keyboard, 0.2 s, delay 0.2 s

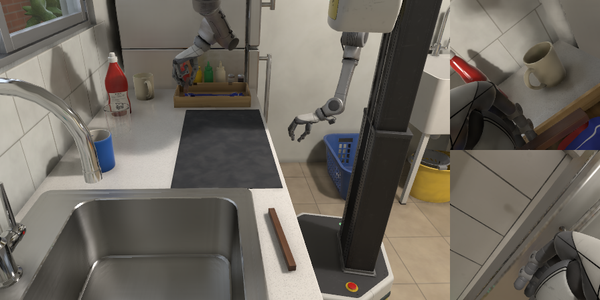R 347 738 1495, -26 97 5, -95 -26 17, 15, tips 16 35 135, 25 66 135, 7 66 135, -11 66 131. L -146 395 1277, 0 100 0, 100 0 3, 8, tips 16 -37 134, 26 -61 135, 6 -61 135, -11 -47 60. Base. Camera 1400, 0 47 88, 100 0 0

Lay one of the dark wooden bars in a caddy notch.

L> d6 f7 w17 x8
